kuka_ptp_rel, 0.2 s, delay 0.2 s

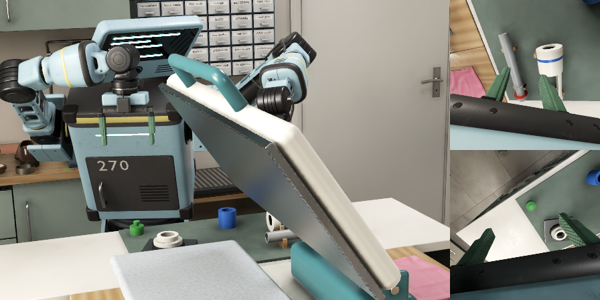R joints 151 3 -87 81 -60 99 -99, 429 53 247, 0 0 -100, 0 100 0, 110. L joints 11 133 10 104 120 -61 105, 502 439 140, 20 7 -98, -97 11 -19, 49. Torso joints 370. Camera 2248 371 622, -98 -4 -22, -3 100 -3

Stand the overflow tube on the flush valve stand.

R: PTP_REL {A1 -0.24, A2 0.03, A3 -0.12, A4 0.16, A5 -0.09, A6 -0.19, A7 0.04}
L: PTP_REL {A1 -4.91, A2 0.34, A3 2.36, A4 -2.18, A5 -2.63, A6 0.81, A7 9.46}
SET_torso({t1 1.7})
